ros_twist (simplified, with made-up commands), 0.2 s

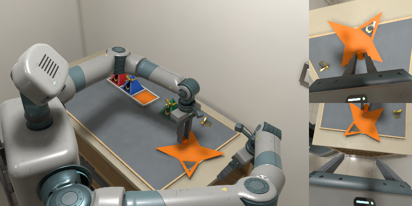R 692 -58 102, -10 36 -93, 96 28 0, 128. L 614 195 65, -1 0 -100, -96 -28 1, 30. Base. Camera 39 -761 1115, 33 72 -61, 91 -40 2

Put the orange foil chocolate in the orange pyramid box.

right_twist: {linear: {x: 0.000, y: -0.002, z: 0.000}, angular: {x: 0.00, y: 0.00, z: 0.00}}
right_gripper: {position: 0.128}
left_twist: {linear: {x: 0.033, y: -0.087, z: -0.012}, angular: {x: 0.00, y: 0.00, z: 0.00}}
left_gripper: {position: 0.027}
cmd_vel: {linear: {x: 0.000, y: 0.000}, angular: {z: 0.00}}
